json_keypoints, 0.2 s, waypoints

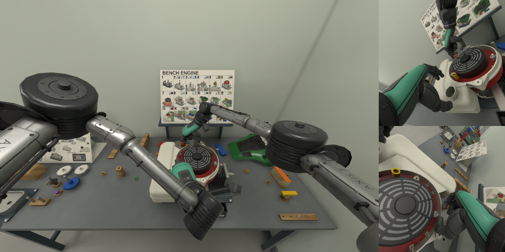R 582 -12 226, 3 -17 -98, 4 98 -17, 11, tips 17 28 107, 18 64 108, 6 43 72, -10 41 64, -22 39 58. L 349 23 274, 31 16 -94, -88 -32 -34, 69, tips 15 -5 124, 24 -89 126, 6 -89 125, -10 -40 66, -21 -39 60. Base. Head 0 35. Camera 95 0 703, 80 0 -59, 0 -100 0
{"right": {"points": [578.8, 8.4, 344.6, 581.5, -27.5, 229.1, 582.6, 2.9, 223.8], "thumb": [17.4, 28.1, 107.3], "index": [17.6, 64.5, 107.8], "middle": [6.3, 43.4, 71.9], "ring": [-10.2, 40.7, 64.3], "little": [-21.6, 39.3, 58.1]}, "left": {"points": [312.3, 3.9, 386.5, 309.8, 8.6, 258.6, 388.5, 37.0, 289.1], "thumb": [15.4, -4.6, 124.4], "index": [23.8, -88.6, 125.7], "middle": [5.9, -88.8, 125.0], "ring": [-9.6, -39.9, 65.9], "little": [-21.1, -39.0, 59.6]}, "base": [0.0, 0.0, 0.000], "head": [0.001, 0.620]}

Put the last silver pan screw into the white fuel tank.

{"right": {"points": [578.2, 8.4, 358.3, 580.7, -27.0, 242.7, 581.7, 2.4, 237.5], "thumb": [17.5, 29.3, 106.7], "index": [17.8, 64.7, 107.9], "middle": [6.3, 43.4, 73.9], "ring": [-10.2, 40.7, 66.3], "little": [-21.3, 39.3, 58.7]}, "left": {"points": [311.9, 3.8, 386.8, 309.4, 8.5, 258.9, 388.2, 36.9, 289.4], "thumb": [15.5, -4.3, 124.4], "index": [23.7, -88.4, 125.7], "middle": [5.9, -88.8, 124.9], "ring": [-9.6, -40.5, 65.7], "little": [-20.9, -38.9, 59.7]}, "base": [0.0, -0.1, 0.000], "head": [0.002, 0.619]}
